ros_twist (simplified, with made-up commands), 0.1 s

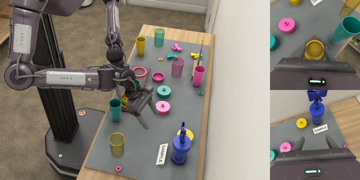R 513 -308 965, 55 -15 -82, -26 -96 0, 75. L 364 -118 864, 42 -49 -77, -76 -65 0, 63. Base. Camera 614 -995 1823, -17 69 -71, 97 24 1

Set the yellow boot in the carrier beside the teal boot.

right_twist: {linear: {x: 0.000, y: 0.000, z: 0.000}, angular: {x: 0.00, y: 0.00, z: 0.00}}
right_gripper: {position: 0.075}
left_twist: {linear: {x: 0.002, y: 0.001, z: -0.027}, angular: {x: 0.00, y: 0.00, z: 0.00}}
left_gripper: {position: 0.053}
cmd_vel: {linear: {x: 0.000, y: 0.000}, angular: {z: 0.00}}
